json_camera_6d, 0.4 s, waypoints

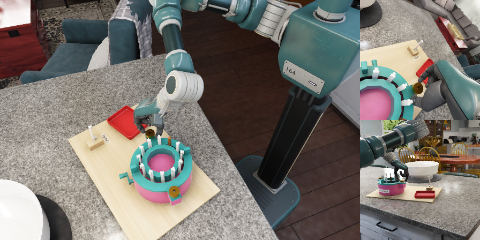R -89 37 785, 1 70 72, -90 -30 31, 19, tips 15 23 124, 15 71 126, 6 43 73, -10 40 65, -22 40 57. Base. Camera 721, -1 -66 -75
{"arm": {"position": [-0.089, 0.037, 0.785], "rotation": [-0.430, 0.651, -0.625, -0.903, -0.299, 0.309], "gripper": 0.019, "thumb": [0.015, 0.023, 0.124], "index": [0.015, 0.071, 0.126], "middle": [0.006, 0.043, 0.073], "ring": [-0.010, 0.040, 0.065], "little": [-0.022, 0.040, 0.057]}, "base": [0.000, 0.000, 0.000]}

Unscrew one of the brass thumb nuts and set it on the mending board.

{"arm": {"position": [-0.088, 0.036, 0.786], "rotation": [-0.495, 0.631, -0.598, -0.869, -0.346, 0.354], "gripper": 0.020, "thumb": [0.016, 0.023, 0.124], "index": [0.015, 0.070, 0.126], "middle": [0.006, 0.044, 0.073], "ring": [-0.010, 0.040, 0.066], "little": [-0.021, 0.039, 0.059]}, "base": [0.000, 0.000, 0.000]}
